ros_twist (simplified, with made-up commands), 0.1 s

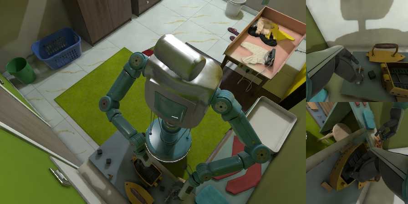R 453 4 101, 30 -27 -91, 14 96 -24, 8, tips 18 30 124, 16 62 124, 6 45 63. L 484 232 124, 17 -54 -83, -96 -29 0, 22, tips 15 -21 124, 15 -73 126, 6 -43 75. Base. Camera 621 179 1274, -42 -25 -87, -52 86 1

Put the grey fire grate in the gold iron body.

right_twist: {linear: {x: -0.002, y: -0.010, z: -0.068}, angular: {x: 0.18, y: -0.10, z: 0.00}}
right_gripper: {position: 0.000}
right_thumb: {thumb_x: -0.008, thumb_y: 0.006, thumb_z: -0.010}
right_index: {index_x: 0.005, index_y: 0.012, index_z: 0.004}
right_middle: {middle_x: 0.000, middle_y: 0.000, middle_z: 0.000}
left_twist: {linear: {x: 0.000, y: 0.000, z: 0.000}, angular: {x: 0.00, y: 0.00, z: 0.00}}
left_gripper: {position: 0.022}
left_thumb: {thumb_x: 0.000, thumb_y: 0.000, thumb_z: 0.000}
left_index: {index_x: 0.000, index_y: 0.000, index_z: 0.000}
left_middle: {middle_x: 0.000, middle_y: 0.000, middle_z: 0.000}
cmd_vel: {linear: {x: 0.000, y: 0.000}, angular: {z: 0.00}}
